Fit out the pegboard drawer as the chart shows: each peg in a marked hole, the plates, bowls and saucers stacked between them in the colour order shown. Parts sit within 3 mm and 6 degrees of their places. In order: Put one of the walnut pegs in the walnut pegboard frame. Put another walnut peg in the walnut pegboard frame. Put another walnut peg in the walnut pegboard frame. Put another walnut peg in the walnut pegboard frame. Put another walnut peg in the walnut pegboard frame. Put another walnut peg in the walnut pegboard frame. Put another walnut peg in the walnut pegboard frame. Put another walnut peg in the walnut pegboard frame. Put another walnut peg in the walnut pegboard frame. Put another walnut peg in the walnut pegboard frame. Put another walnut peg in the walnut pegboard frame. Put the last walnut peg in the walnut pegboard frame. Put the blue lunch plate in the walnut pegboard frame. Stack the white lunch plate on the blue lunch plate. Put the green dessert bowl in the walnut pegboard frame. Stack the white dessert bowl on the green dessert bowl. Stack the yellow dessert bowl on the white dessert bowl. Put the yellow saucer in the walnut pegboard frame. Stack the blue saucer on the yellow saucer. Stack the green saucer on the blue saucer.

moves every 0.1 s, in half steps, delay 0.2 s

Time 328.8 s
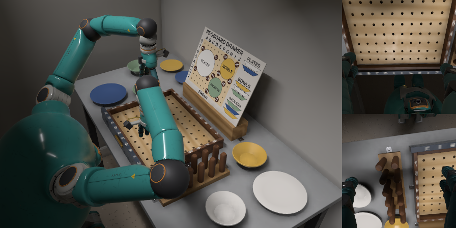C538 R482685440500600501457499590126t500425646i512574647m488574647e497642369 L476672515500600499543499410126t500575645i512426647m488426647e415632555

hold
R500494500e505504503 L500492500e505504505
R498478499e515506508 L498476499501500498500e513506509
R496460499501500498500e516498512 L497460497e515498508
R496448501e509486512 L496448499e513486501
R498446501501500498500e506480513 L496444499502500499500e509482495
R498454499e500478508 L498452499e505478495
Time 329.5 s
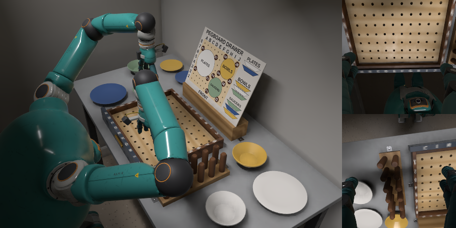C538 R481678439501600502457499590126t500425646i512574647m488574647e499642371 L476666515502600500543499410126t500575645i512426647m488426647e417632556

R498454499e495472505 L499452498499500498500e500470492
R498456501e490468501 L498456499e495466489
R498464501e488474501 L498464501500500500500e494472487
R502468501e488480501 L502470501e497476482
R505474503501500502500e484484500 L507476502499500502500e494476479
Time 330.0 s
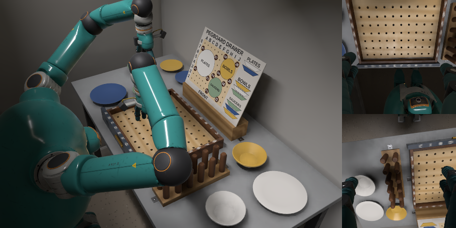C538 R480665439502600502457499590126t500425646i512574647m488574647e499635372 L475652515503600500543499410126t500575645i512426647m488426647e418625554

R507496502499500504500e491504505 L509500504499500504500e500496484
R507508502e500516508 L507512504499500504500e507512494
R505508503499500502500 L505510503
R501500502
L498492499
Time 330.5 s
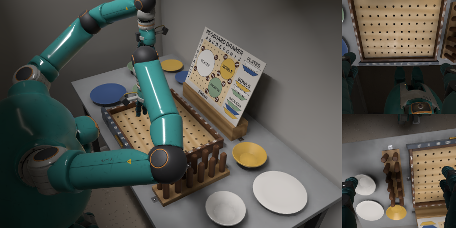C538 R482662440499600501457499590126t500425646i512574647m488574647e496633373 L476650515500600499543499410126t500575645i512426647m488426647e417622550

hold
B501501500
B503505501
B507511503
B510517504
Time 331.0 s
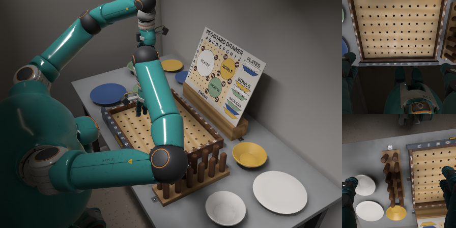C538 R482662440499600501457499590126t500425646i512574647m488574647e497634374 L476649515500600499543499410126t500575645i512426647m488426647e418623551

B514523505
B516527506
B518530507
B520533507
B522535508
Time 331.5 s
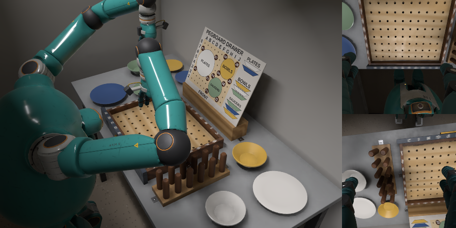C538 R483662455499600501455499590126t500425646i512574647m488574647e499634387 L476650530500600499545499411126t500575645i512426647m488426647e417623562

B522536508
B522536508
B521535508
B520533508
B518530507
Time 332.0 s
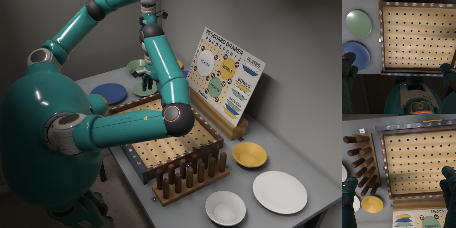C538 R484662480499600501453499588126t500425646i512574647m488574647e502634412 L475650555500600499547499412126t500575645i512426647m488426647e416623585

B516526506
B513521505
B510516504
B506510502
B503505501
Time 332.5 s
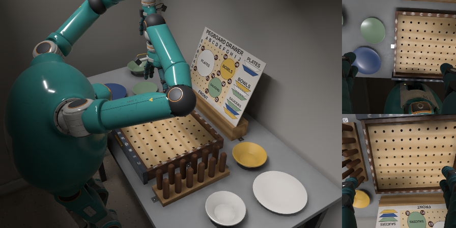C538 R485662499499600501451499587126t500425646i512574647m488574647e504634433 L474650574500600499549499413126t500575645i512426647m488426647e413623604

hold
hold
hold
hold
hold
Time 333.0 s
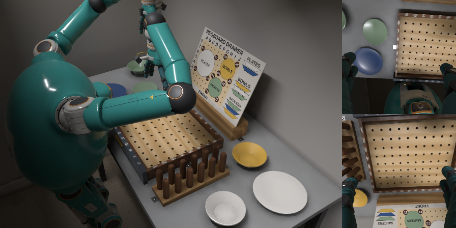C538 R485662501499600501450499587126t500425646i512574647m488574647e505634437 L474649576500600499550499413126t500575645i512426647m488426647e413622607

hold
R501500502502500499500
R504502507504502499500
R506506513508504498500
R507508519512506497500
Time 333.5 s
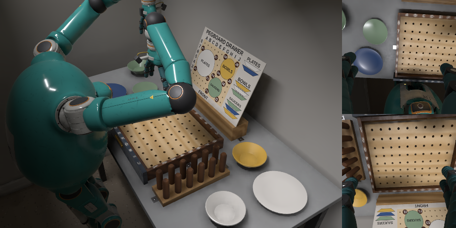C538 R485662502499600502451498587126t500425646i512574647m488574647e505634437 L474649576500600499550499413126t500575645i512426647m488426647e413622607

R511508524514508496500e500500492
R514508529517510493500e498498492
R518510535521512492500e499504490
R519508540527512493500e498506486
R523508546529510492500e500508485
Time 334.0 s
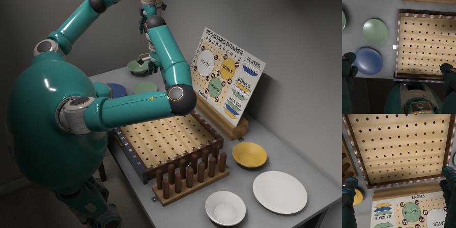C538 R488664509504599514457490590126t500425646i512574647m488574647e505635436 L474649576500600499550499413126t500575645i512426647m488426647e413623607

R526504549532510489500e500506484
R529500552534510489500e499506482
R529496552538508488500e497508482
R529490554540506487500e497508480
R527484555542504487500e498508476
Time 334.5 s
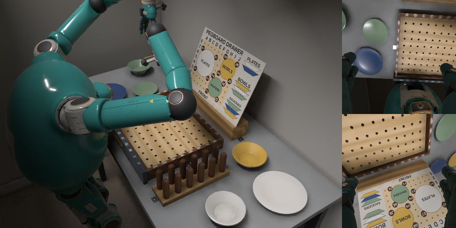C538 R495665522516590540464468587126t500425646i512574647m488574647e505636432 L474649577500600499550499413126t500575645i512426647m488426647e413623607

R523476554546500486500e497510480
R516472552548498485500e498512476
R509464547548492485500e495510474
R499460542547486483500e494510477
R487456537547482483500e493508473
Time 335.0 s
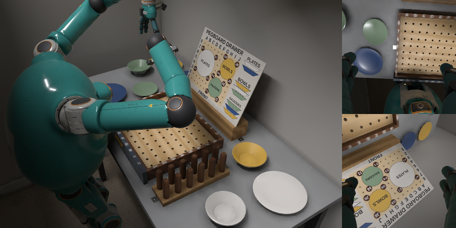C538 R502659537527565572459441569126t500425646i512574647m488574647e504639427 L474650577500600499550499413126t500575645i512426647m488426647e413623607

R471458531545476484500e493510475
R456458522543470484500e493510473
R441462512540466485500e493510473
R427468499538462486500e493510473
R416474489533456491500e493510473
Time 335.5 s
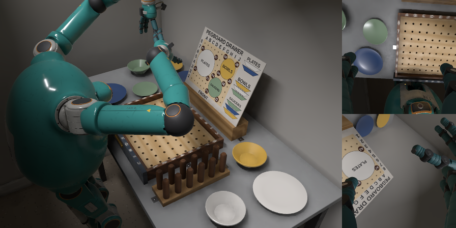C538 R495646546516526595437428530126t500425646i512574647m488574647e502641420 L474649576500600499550499413126t500575645i512426647m488426647e413622607

R416478481528452497500e493510473
R427474476527454499500e492506479
R448476475524456496500
R470482475517458487500e498508492
R489488474513464478500e498506494
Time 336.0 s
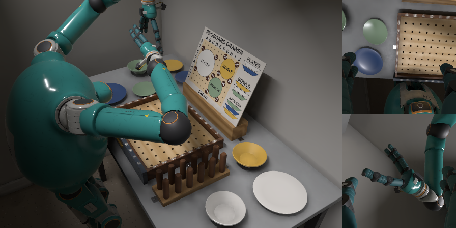C538 R473639543477499597430430483126t500425646i512574647m488574647e500643414 L474649576500600499550499413126t500575645i512426647m488426647e413622607

R501508473505468472500e499508496
R512528474498472468500e501510498
R519546472489476466500e499508498
R532566471481480466500e502510499
R543574468472484464500e501508498
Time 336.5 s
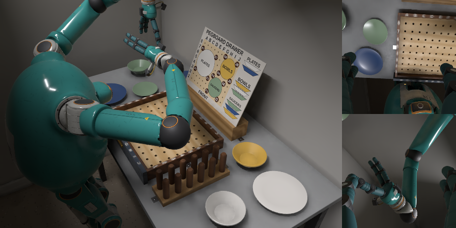C538 R472641535449504586425449458126t500425646i512574647m488574647e500645412 L474649576500600499550499413126t500575645i512426647m488426647e413622607

R556586462466490466500e499506498
R567588457460496467500e499504496
R576590453456502468500e499504498
R585588446453506471500e502508499
R590580441453510471500e499502498
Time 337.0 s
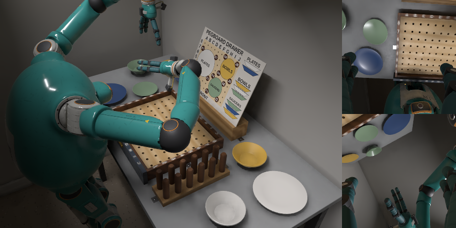C538 R486663525448544573416460464126t500425646i512574647m488574647e500647411 L474649576500600499550499413126t500575645i512426647m488426647e413622607

R592576434452514474500e500504500
R593564430452518476500e500504500
R590556426453520478500e500502500
R583550424456522481500e500504500
R579538423458524482500e499504498
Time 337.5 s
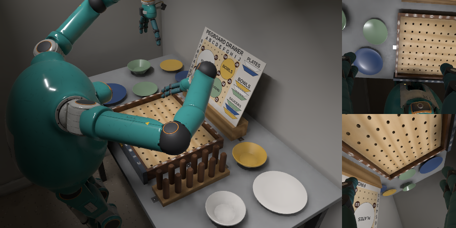C538 R511684506470581550405471490126t500425646i512574647m488574647e500649410 L474649576500600499550499413126t500575645i512426647m488426647e413622607

R571530425462524483500e499502498
R564526429465524487500e499502498
R555516434468522488500e500502500
R546512438470520489500e500502500
R537510446475518490500e500504500
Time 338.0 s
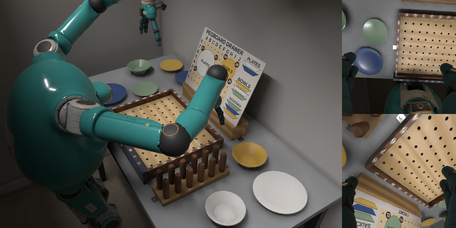C538 R531694485490597522403485520126t500425646i512574647m488574647e500650410 L474649576500600499550499413126t500575645i512426647m488426647e413622607

R531506454479516491500e500504500
R525502462484514494500e500502500
R517502471486510495500e500502500
R511500480491506496500
R506500490495504497500
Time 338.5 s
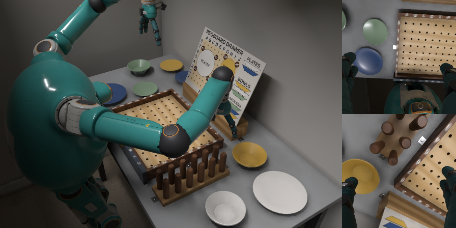C538 R540696471498600503407497537126t500425646i512574647m488574647e500651410 L474649576500600499550499413126t500575645i512426647m488426647e413622607

hold
hold
hold
R500506500t500506500i500494500m500494500 L495506503
R500516500t500512500i500488500m500488500 L490514509e485498512
R498530501t500511500i500489500m500489500 L481526515e466492519
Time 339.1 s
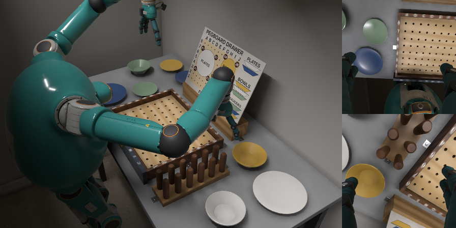C538 R541696469500600500408500539126t500425646i512574647m488574647e499651409 L474650576500600499550499413126t500575645i512426647m488426647e413622607

R498540501t500510499i500489499m500489499 L471536522e451488526
R500536500t500507500i500489500m500489500 L459546532e435486530
R500536500501500502500t500506500i500489500m500489500 L451564540e432508539
R501524502t500505500i500488500m500488500 L445568542e432522541
R501516502t500506500i500489500m500489500 L442574545
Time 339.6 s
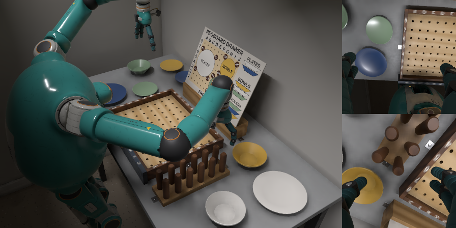C538 R541705469500600500408500539098t500441646i512556647m488556647e500654409 L466660583500600500550500413126t500575645i512426647m488426647e403621613

R498508501t500507500i500489500m500489500 L442574547
Rt500508500i500488500m500488500 L444574546
Rt500509500i500488500m500488500 L444572544
Rt500509500i500488500m500488500 L444572544
Rt500509500i500488500m500488500 L447568541
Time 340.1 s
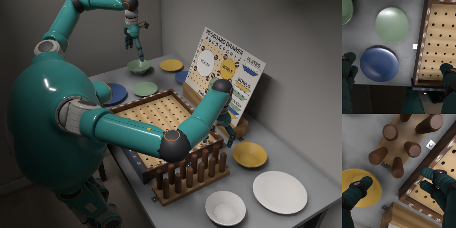C538 R541707469500600500408500539072t500450646i512539647m488539647e499655408 L451679595500600500550499413126t500575645i512426647m488426647e384628623

Rt500509500i500494500m500494500 L450564538
Rt500511500i500494500m500494500 L457554534
Rt500512500i500496500m500496500 L464546528
Rt500512500 L471538522
Rt500507498i500493498m500493498 L477530516
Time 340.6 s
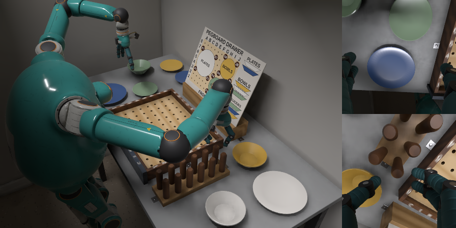C538 R541707469500600500408500539045t500465646i512527647m488527647e499655408 L438696605500600499550499413126t500575645i512426647m488426647e367635626

Rt500503500i500499500m500499500 L485518512
Rt500502500 L489512507
hold
hold
hold
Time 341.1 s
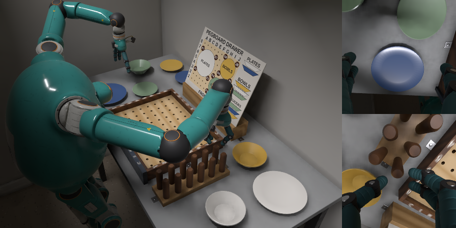C538 R541707469500600500408500539032t500474646i512523647m488523647e499655408 L433702609500600500550499413126t500575645i512426647m488426647e361637627

R502506499
R501514498
R501526498
R501532498
R500534500
R500528500
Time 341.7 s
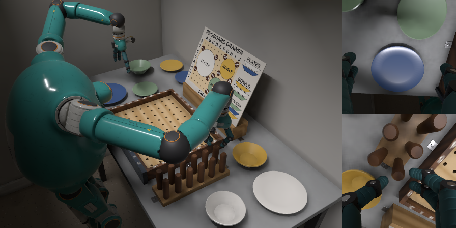C538 R541710469500600500408500539032t500475646i512523647m488523647e499656408 L433702608500600500550499413126t500575645i512426647m488426647e361637627

R500520500
R500512500
R500506500
hold
hold
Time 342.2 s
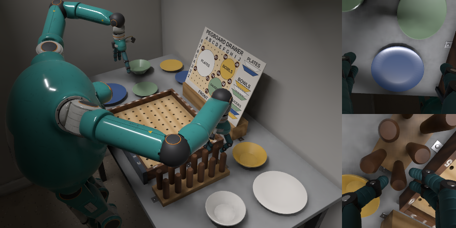C538 R541717469500600500408500539032t500475646i512523647m488523647e499659408 L433702608500600500550499413126t500575645i512426647m488426647e361637627

hold
R500498500t500509500i500495500m500495500
Rt500511500
R500498500t500505500i500495500m500495500
Rt500504500i500494500m500494500
Rt500501500i500499500m500494500
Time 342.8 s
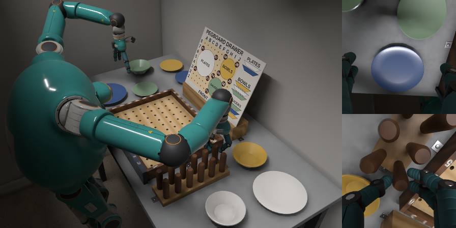C538 R541717469500600500408500539020t500482646i512520647m488520647e499659408 L433702608500600500550499413126t500575645i512426647m488426647e361637627

Rt500508497i500496498m500496498
Rt500519492i500489495m500489495
R500498500t500522490i500485494m500487494
R499490498t500515493i500489496m500489496
R500480500t500514494
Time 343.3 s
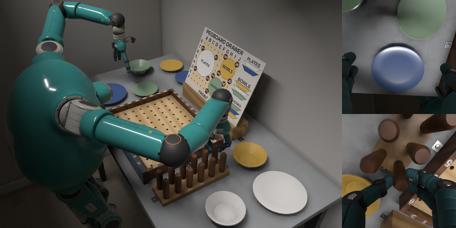C538 R541717469500600500408500539016t500485645i512517646m488517646e499659408 L433702608500600500550499413126t500575645i512426647m488426647e361637627

R500462500
R501446502500498500500
R497432511500496500500
R494430522500494500500
R489438538500492500500t500515493i500488496m500488495
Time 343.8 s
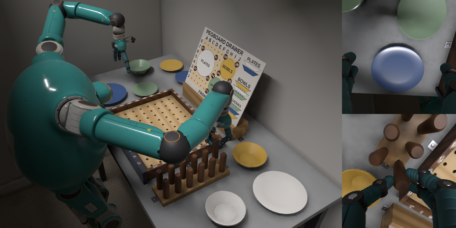C538 R541707469500600500407500538015t500485645i512517646m488517646e499656408 L433702608500600500550499413126t500575645i512426647m488426647e361637627

R484454550500492500500
R477470568498490501500t500516493m500487495
R471482586498488501500
R470498595500488500500t500517492i500487495m500486495
R468512598500490500500i500486495 L501500502
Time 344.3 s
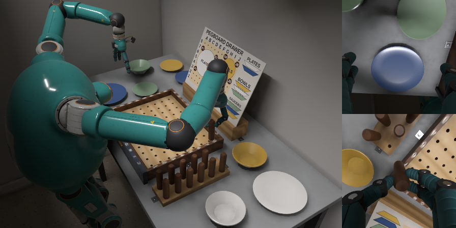C538 R536694483500600500405500530015t500485645i512517646m488517646e503652417 L433702608500600500550500413126t500575645i512426647m488426647e361637627

R469520599500490500500t500518492
R468524598502488499500
R469526593502490499500t500519491m500485494
R471528584500490500500
R475528571499492498500
